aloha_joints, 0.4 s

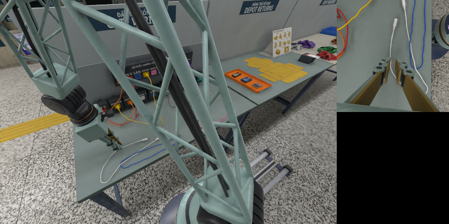R joints -33 25 131 -17 32 145, 481 231 50, -2 -20 -98, -99 11 0, 16. Torso joints 18. Base. Head -29 44. Camera 52 170 630, 62 -35 -70, -48 -88 0
[-0.579, 0.442, 2.287, -0.299, 0.567, 2.528, 0.09, 0.018, 0.000, 0.000, 0.000, -0.505, 0.776]

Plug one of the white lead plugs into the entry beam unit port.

[-0.578, 0.324, 2.236, -0.266, 0.742, 2.457, 0.12, 0.018, 0.000, 0.000, 0.000, -0.506, 0.776]
